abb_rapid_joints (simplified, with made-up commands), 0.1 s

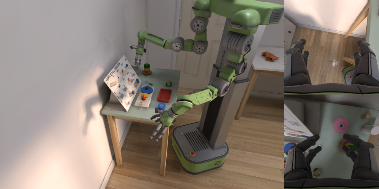R joints 39 -12 87 30 43 -116 111, 473 -489 170, 19 -6 -98, -35 -94 -1, 59, tips 19 -38 147, 18 37 147, -18 38 147, -18 -37 147. L joints 22 -22 65 60 51 -90 74, 577 288 124, 56 -21 -80, -35 -94 0, 126, tips 18 74 147, 18 -74 147, -18 -74 147, -18 74 147. Torso joints 739. Base. Camera 811 954 902, -20 -78 -60, -96 27 -3
T_ROB_R: MoveAbsJ [38.8,-11.7,87.1,29.6,43.0,-116.0,111.3], v10, fine, tool0;
T_ROB_R: g_MoveTo 59.4;
T_ROB_R: Set_thumb [18.8,-38.0,146.8];
T_ROB_R: Set_index [18.4,37.4,146.9];
T_ROB_R: Set_middle [-18.4,37.6,147.0];
T_ROB_R: Set_ring [-18.4,-37.4,146.7];
T_ROB_L: MoveAbsJ [21.9,-22.4,65.4,60.3,51.1,-90.2,74.3], v10, fine, tool0;
T_ROB_L: g_MoveTo 126.1;
T_ROB_L: Set_thumb [18.4,74.0,146.8];
T_ROB_L: Set_index [18.4,-74.0,146.7];
T_ROB_L: Set_middle [-18.4,-73.6,146.9];
T_ROB_L: Set_ring [-18.4,73.8,147.1];
Set_torso [738.8];
Set_base [0.0,0.0,0.0];

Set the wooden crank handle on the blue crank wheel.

T_ROB_R: MoveAbsJ [46.5,-9.8,79.5,34.7,41.5,-102.4,97.0], v400, fine, tool0;
T_ROB_R: g_MoveTo 59.8;
T_ROB_R: Set_thumb [18.8,-37.8,146.8];
T_ROB_R: Set_index [18.4,37.7,146.9];
T_ROB_R: Set_middle [-18.4,37.9,147.1];
T_ROB_R: Set_ring [-18.4,-37.8,146.7];
T_ROB_L: MoveAbsJ [21.8,-22.3,65.4,60.2,51.0,-90.1,74.4], v10, fine, tool0;
T_ROB_L: Set_thumb [18.4,73.6,146.8];
T_ROB_L: Set_index [18.4,-73.7,146.8];
T_ROB_L: Set_middle [-18.4,-73.3,147.0];
T_ROB_L: Set_ring [-18.4,74.1,146.9];
